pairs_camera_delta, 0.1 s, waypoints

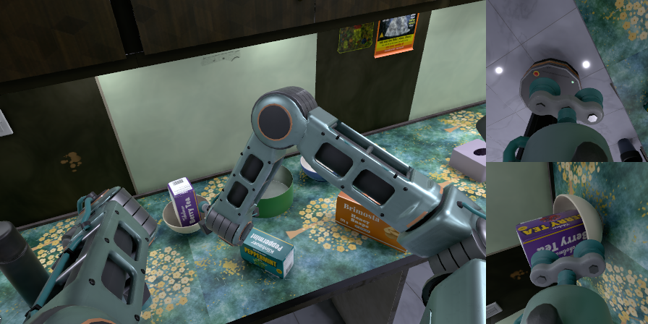R -99 146 963, -42 -2 91, 42 88 22, 40. L -190 263 596, 9 81 58, 44 -55 71, 40. Camera 795, -9 -81 -58

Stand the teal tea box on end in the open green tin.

R: position x=+28 y=+5 z=-12 rotation rx=-10.7 ry=+2.9 rz=-8.5 | L: position x=+0 y=+0 z=+0 rotation rx=+0.0 ry=+0.0 rz=+0.1
